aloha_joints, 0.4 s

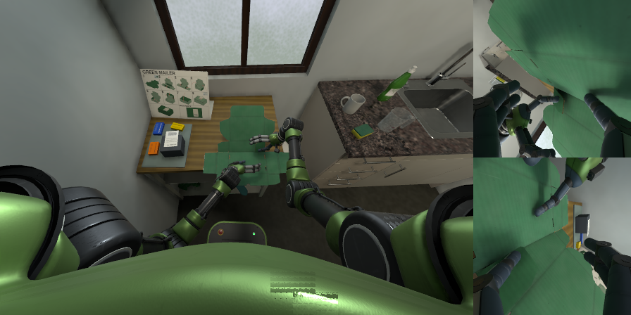R joints 3 22 70 20 -94 -97, 584 -90 89, -7 86 -50, -4 50 87, 98, tips 0 -58 145, 12 57 147, -12 57 147. L joints -35 -10 98 -26 -50 -46, 486 -62 48, 52 -70 -50, 48 72 -51, 100, tips 0 60 146, 12 -57 147, -12 -57 147. Torso joints 678. Base. Camera 93 2 864, 47 2 -88, 4 -100 0
[-0.602, -0.176, 1.711, -0.459, -0.867, -0.794, 0.79, 0.000, 0.060, 0.146, 0.012, -0.057, 0.147, -0.012, -0.057, 0.147, 0.051, 0.383, 1.224, 0.349, -1.649, -1.685, 0.78, 0.000, -0.058, 0.145, 0.012, 0.057, 0.147, -0.012, 0.057, 0.147, 0.678, 0.000, 0.000, 0.000]

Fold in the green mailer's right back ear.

[-0.588, -0.172, 1.688, -0.421, -0.863, -0.809, 0.93, 0.000, 0.076, 0.141, 0.012, -0.058, 0.147, -0.012, -0.058, 0.147, 0.080, 0.379, 1.235, 0.350, -1.666, -1.707, 0.78, 0.000, -0.058, 0.145, 0.012, 0.057, 0.146, -0.012, 0.057, 0.146, 0.677, 0.000, 0.000, 0.000]
